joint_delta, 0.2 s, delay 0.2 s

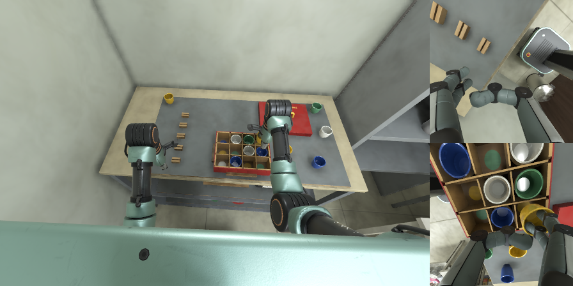R joints 21 -7 83 -7 -105 10, 522 -190 965, -2 0 -100, 99 -17 -2, 16, tips 0 26 99, 12 68 147, -12 50 147. L joints -2 -7 118 -7 -112 27, 403 215 998, 7 0 -100, -86 -50 -6, 18, tips 0 -26 98, 12 -62 146, -12 -59 147. Torso joints 892. Base. Camera 122 3 1639, 52 2 -85, 4 -100 0

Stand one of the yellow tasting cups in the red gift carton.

R495506440507563506501t500500500i500505498m500496500 L500500500500500500499t500500501i500500500m500500500 B500500500
